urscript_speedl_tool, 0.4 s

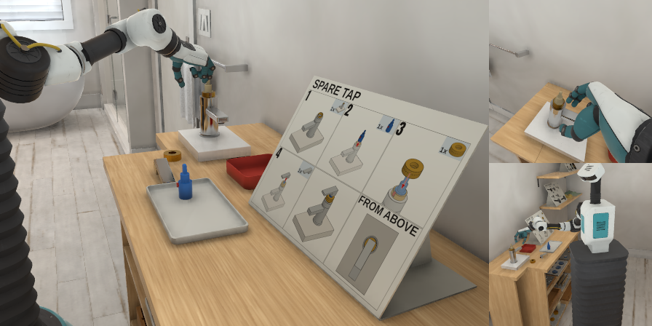R -138 233 1284, -2 88 47, 90 -19 40, 45, tips 15 17 125, 24 77 125, 6 77 125, -10 40 66, -21 39 59. Base. Camera 1286, 0 34 94, 100 0 0

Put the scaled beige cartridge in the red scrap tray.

speedl(in_tool([0.042, 0.052, -0.022, -0.32, 0.11, 1.02]), a=5)
rq_move(135)
set_thumb([0.000, 0.000, 0.000])
set_index([0.000, 0.000, 0.000])
set_middle([0.000, 0.000, 0.000])
set_ring([0.000, 0.000, 0.000])
set_little([0.000, 0.000, 0.000])
set_base([0.000, 0.000, 0.000])
